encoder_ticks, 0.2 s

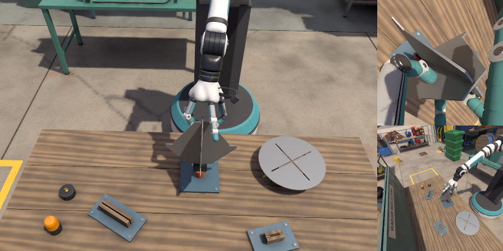R joints 9 70 49 -4 32 87, 888 -143 246, 46 -11 -88, -8 -99 9, 26, tips 0 -21 133, 109 -35 133, 12 17 133, -12 17 133, -113 -36 130. Torso joints 823. Base. Camera 1548 -186 976, -67 0 -74, 0 100 1
2152,2850,2601,2001,2416,3036,26,0,-21,133,109,-35,133,12,17,133,-12,17,133,-113,-36,130,823,0,0,2048

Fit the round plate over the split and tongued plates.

2152,2850,2601,2001,2416,3036,26,0,-21,133,113,-36,129,13,17,133,-13,17,133,-113,-36,130,823,0,0,2048
